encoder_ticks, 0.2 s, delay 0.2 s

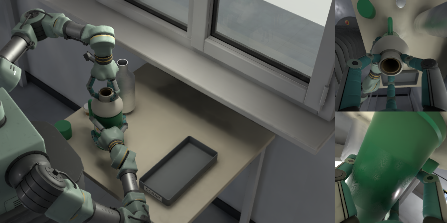R joints 38 18 -69 98 -115 21 55, 445 177 96, 22 96 -18, -97 22 -1, 102, tips 0 -83 143, 30 37 148, -31 34 146. L joints 95 38 -83 109 -126 122 69, 466 168 243, 0 0 -100, 77 64 0, 49, tips 0 32 146, 28 -17 146, -28 -16 146. Torso joints 284. Base. Camera -228 -1083 1509, 44 57 -69, 80 -59 3
2480,2251,1261,3164,741,2286,2673,102,0,-83,143,30,37,148,-31,34,146,3124,2481,1108,3284,619,3434,2834,49,0,32,146,28,-17,146,-28,-16,146,284,0,0,2048

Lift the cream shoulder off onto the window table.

2476,2253,1258,3162,755,2277,2666,87,-3,-29,148,29,-7,142,-10,-12,131,3068,2470,1203,3281,524,3553,3324,34,0,5,135,-2,2,130,2,1,130,284,0,0,2048
